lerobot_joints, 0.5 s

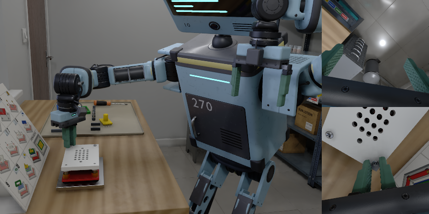R joints 98 46 -73 93 -100 97 -61, 536 -280 86, -1 0 -100, 97 26 -1, 16. L joints 10 128 43 123 -45 89 -129, 331 277 338, 0 0 -100, 0 100 0, 110. Torso joints 443. Base. Camera 994 616 491, -68 -68 -26, -72 70 5
{"right_j1.pos": 97.8, "right_j2.pos": 46.1, "right_j3.pos": -73.2, "right_j4.pos": 92.5, "right_j5.pos": -99.6, "right_j6.pos": 96.9, "right_j7.pos": -60.8, "right_grip.pos": 14, "left_j1.pos": 10.1, "left_j2.pos": 128.0, "left_j3.pos": 42.6, "left_j4.pos": 122.5, "left_j5.pos": -45.3, "left_j6.pos": 89.1, "left_j7.pos": -129.2, "left_grip.pos": 100, "t1.pos": 443.0, "forward.pos": 0.0, "left.pos": 0.0, "turn_left.pos": 0.0}

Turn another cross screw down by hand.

{"right_j1.pos": 99.2, "right_j2.pos": 46.3, "right_j3.pos": -75.2, "right_j4.pos": 92.2, "right_j5.pos": -98.4, "right_j6.pos": 96.0, "right_j7.pos": -125.0, "right_grip.pos": 14, "left_j1.pos": 10.1, "left_j2.pos": 128.0, "left_j3.pos": 42.6, "left_j4.pos": 122.5, "left_j5.pos": -45.3, "left_j6.pos": 89.1, "left_j7.pos": -129.2, "left_grip.pos": 100, "t1.pos": 443.0, "forward.pos": 0.0, "left.pos": 0.0, "turn_left.pos": 0.0}
